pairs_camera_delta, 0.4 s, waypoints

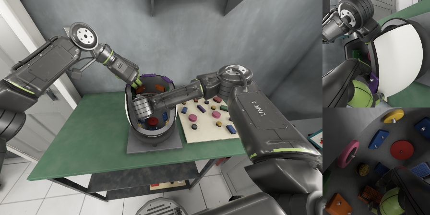R -56 -53 569, -6 -67 74, 1 74 67, 10, tips 15 31 124, 16 66 125, 6 45 63, -10 43 56, -22 42 51. L -127 -109 488, 9 13 99, -85 -51 14, 15, tips 14 -31 124, 23 -61 125, 5 -61 125, -10 -43 56, -22 -42 51. Base. Camera 509, 0 -73 -68

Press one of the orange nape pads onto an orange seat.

R: position x=+2 y=+1 z=+1 rotation rx=-0.1 ry=+0.0 rz=+0.0 grip=-10 thumb thumb_x=+2 thumb_y=+20 thumb_z=-7 index index_x=+2 index_y=-20 index_z=-7 middle middle_x=+0 middle_y=+0 middle_z=+0 ring ring_x=+0 ring_y=+0 ring_z=+0 little little_x=+1 little_y=+0 little_z=+0 | L: position x=+3 y=+2 z=-1 rotation rx=+0.0 ry=+0.2 rz=+0.5 grip=-14 thumb thumb_x=+7 thumb_y=-52 thumb_z=-35 index index_x=-4 index_y=+27 index_z=-13 middle middle_x=+0 middle_y=+24 middle_z=-14 ring ring_x=+0 ring_y=+1 ring_z=+0 little little_x=+0 little_y=+0 little_z=+0 | base forward=+0 left=+0 turn_left=+0.0
